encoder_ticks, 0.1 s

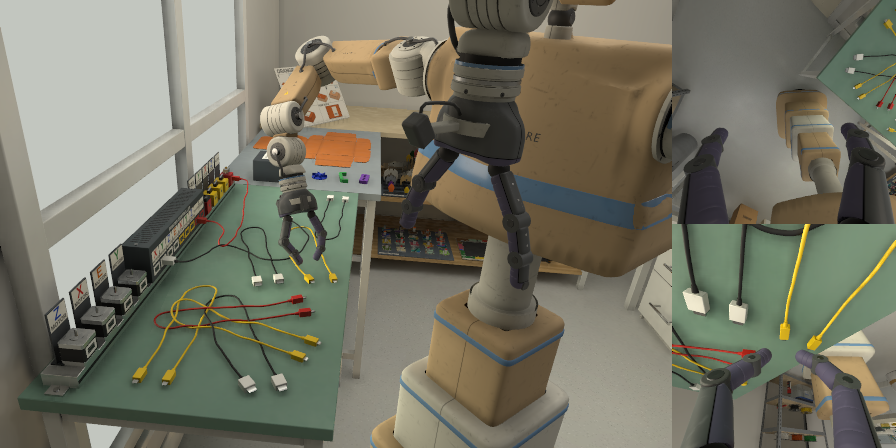R joints 64 87 -99 119 -46 5 -61, 219 -359 60, 2 44 -90, -100 4 0, 27, tips 0 -22 146, 0 21 147. L joints 140 13 -119 97 -68 45 -100, 377 161 363, 0 0 -100, 0 -100 0, 126, tips 0 75 146, 0 -74 147. Torso joints 555. Base. Camera 749 447 583, -54 -73 -42, -81 58 5
2772,3035,924,3405,1529,2104,1348,27,0,-22,146,0,21,147,3642,2198,689,3153,1271,2565,911,126,0,75,146,0,-74,147,555,0,0,2048

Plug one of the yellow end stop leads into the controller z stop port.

2762,3023,918,3394,1541,2095,1352,27,0,-22,146,0,21,147,3642,2198,688,3152,1271,2566,910,126,0,75,146,0,-74,147,555,0,0,2048
